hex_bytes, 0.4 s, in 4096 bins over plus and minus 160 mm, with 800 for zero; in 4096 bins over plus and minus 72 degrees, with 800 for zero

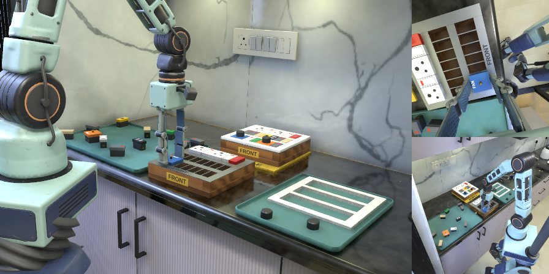R -77 354 1061, 0 100 0, -62 0 -79, 48. Base. Camera 421, 1 28 96, 100 -3 0

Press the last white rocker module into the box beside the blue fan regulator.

7D680372E8007FF847944800800800
